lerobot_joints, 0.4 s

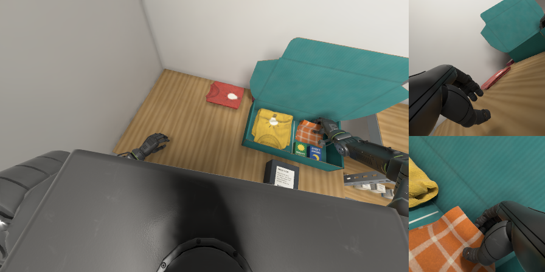R joints 54 59 -109 51 67 24 31, 550 -509 844, 37 3 -93, 92 8 37, 30, tips 13 18 104, 18 61 105, 3 60 105, -11 61 102, -23 63 92. L joints -44 41 -4 107 -9 26 37, 309 238 874, 54 -40 -74, -65 37 -67, 23, tips 13 -21 105, 18 -57 106, 3 -57 105, -11 -58 102, -24 -59 92. Torso joints 843. Base. Camera 110 10 1490, 40 7 -91, 18 -98 0
{"right_j1.pos": 54.2, "right_j2.pos": 58.9, "right_j3.pos": -109.3, "right_j4.pos": 51.1, "right_j5.pos": 67.0, "right_j6.pos": 23.6, "right_j7.pos": 31.3, "right_grip.pos": 37, "right_thumb_x.pos": 12.6, "right_thumb_y.pos": 18.2, "right_thumb_z.pos": 104.4, "right_index_x.pos": 17.7, "right_index_y.pos": 60.6, "right_index_z.pos": 105.4, "right_middle_x.pos": 3.5, "right_middle_y.pos": 60.4, "right_middle_z.pos": 105.3, "right_ring_x.pos": -10.5, "right_ring_y.pos": 60.8, "right_ring_z.pos": 102.0, "right_little_x.pos": -23.2, "right_little_y.pos": 62.9, "right_little_z.pos": 92.0, "left_j1.pos": -43.7, "left_j2.pos": 41.4, "left_j3.pos": -4.4, "left_j4.pos": 107.4, "left_j5.pos": -9.5, "left_j6.pos": 25.8, "left_j7.pos": 36.6, "left_grip.pos": 29, "left_thumb_x.pos": 12.9, "left_thumb_y.pos": -21.1, "left_thumb_z.pos": 104.8, "left_index_x.pos": 17.8, "left_index_y.pos": -56.9, "left_index_z.pos": 105.8, "left_middle_x.pos": 3.3, "left_middle_y.pos": -57.2, "left_middle_z.pos": 105.3, "left_ring_x.pos": -10.7, "left_ring_y.pos": -57.6, "left_ring_z.pos": 102.0, "left_little_x.pos": -23.6, "left_little_y.pos": -59.0, "left_little_z.pos": 91.9, "t1.pos": 843.0, "forward.pos": 0.0, "left.pos": 0.0, "turn_left.pos": 0.0}

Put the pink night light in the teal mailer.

{"right_j1.pos": 50.9, "right_j2.pos": 68.5, "right_j3.pos": -99.7, "right_j4.pos": 66.1, "right_j5.pos": 78.6, "right_j6.pos": 19.0, "right_j7.pos": 13.7, "right_grip.pos": 37, "right_thumb_x.pos": 12.7, "right_thumb_y.pos": 18.0, "right_thumb_z.pos": 104.4, "right_index_x.pos": 17.7, "right_index_y.pos": 60.6, "right_index_z.pos": 105.4, "right_middle_x.pos": 3.5, "right_middle_y.pos": 60.5, "right_middle_z.pos": 105.3, "right_ring_x.pos": -10.5, "right_ring_y.pos": 60.8, "right_ring_z.pos": 101.9, "right_little_x.pos": -23.2, "right_little_y.pos": 63.1, "right_little_z.pos": 92.0, "left_j1.pos": -43.7, "left_j2.pos": 41.4, "left_j3.pos": -4.4, "left_j4.pos": 107.4, "left_j5.pos": -9.5, "left_j6.pos": 25.8, "left_j7.pos": 36.6, "left_grip.pos": 29, "left_thumb_x.pos": 12.5, "left_thumb_y.pos": -20.9, "left_thumb_z.pos": 104.6, "left_index_x.pos": 17.8, "left_index_y.pos": -56.9, "left_index_z.pos": 105.8, "left_middle_x.pos": 3.3, "left_middle_y.pos": -57.3, "left_middle_z.pos": 105.3, "left_ring_x.pos": -10.6, "left_ring_y.pos": -57.6, "left_ring_z.pos": 101.9, "left_little_x.pos": -23.4, "left_little_y.pos": -58.4, "left_little_z.pos": 91.8, "t1.pos": 843.0, "forward.pos": 0.1, "left.pos": 0.1, "turn_left.pos": 0.0}
